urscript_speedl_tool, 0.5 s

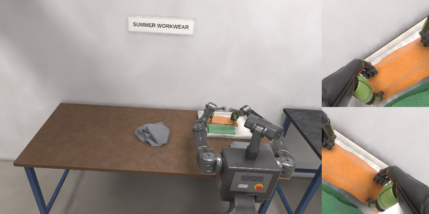R 668 1123 1658, -8 99 6, 5 -6 100, 49, tips 15 15 124, 21 79 125, 4 79 125, -13 79 122, -28 81 110. L 477 1121 1675, 10 99 5, -5 6 -100, 49, tips 15 -15 124, 21 -79 125, 4 -79 125, -12 -80 122, -28 -81 110. Base. Camera 1154, 2 52 85, 100 -5 0

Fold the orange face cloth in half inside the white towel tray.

speedl(in_tool([-0.001, 0.000, 0.005, 0.00, 0.00, 0.00]), a=5) # right
rq_move(125) # right
set_thumb([0.000, 0.002, 0.000]) # right
set_index([0.000, 0.000, 0.000]) # right
set_middle([0.000, 0.000, 0.000]) # right
set_ring([0.000, 0.000, 0.000]) # right
set_little([0.000, 0.000, 0.000]) # right
speedl(in_tool([0.000, 0.001, 0.006, 0.00, 0.00, 0.00]), a=5) # left
rq_move(123) # left
set_thumb([0.000, 0.000, 0.000]) # left
set_index([0.000, 0.000, 0.000]) # left
set_middle([0.000, 0.000, 0.000]) # left
set_ring([0.000, 0.000, 0.000]) # left
set_little([0.000, 0.000, 0.000]) # left
set_base([0.000, 0.000, 0.000])
